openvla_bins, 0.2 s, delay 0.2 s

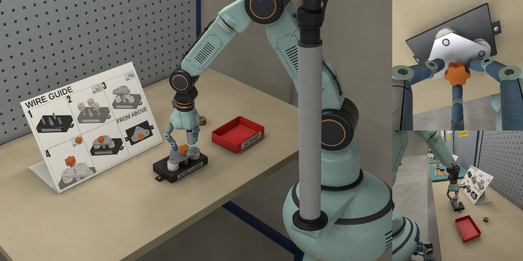R -34 56 1710, 0 85 53, 99 9 -13, 44, tips 0 -31 146, 26 15 146, -26 15 146. Base. Camera 1046, -1 -85 -53

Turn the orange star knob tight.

128 128 128 128 72 93 81 128 128 128 128 128 128 128 128 128 128 128 128
